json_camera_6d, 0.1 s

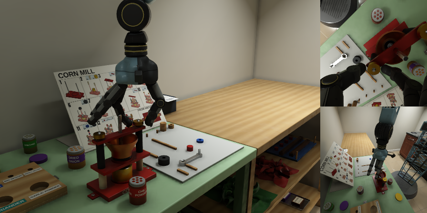R -61 35 810, 1 96 28, -100 3 -6, 34, tips 0 -30 176, 30 123 158, 0 27 178, -30 125 157. Camera 431, -1 -96 -28
{"arm": {"position": [-0.061, 0.035, 0.810], "rotation": [0.071, 0.280, -0.957, -0.997, 0.032, -0.065], "gripper": 0.034, "thumb": [0.000, -0.030, 0.176], "index": [0.030, 0.123, 0.158], "middle": [0.000, 0.027, 0.178], "ring": [-0.030, 0.125, 0.157]}}

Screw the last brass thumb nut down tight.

{"arm": {"position": [-0.061, 0.035, 0.810], "rotation": [0.067, 0.280, -0.958, -0.998, 0.030, -0.061], "gripper": 0.026, "thumb": [0.000, -0.025, 0.176], "index": [0.030, 0.126, 0.156], "middle": [0.000, 0.022, 0.178], "ring": [-0.030, 0.124, 0.157]}}
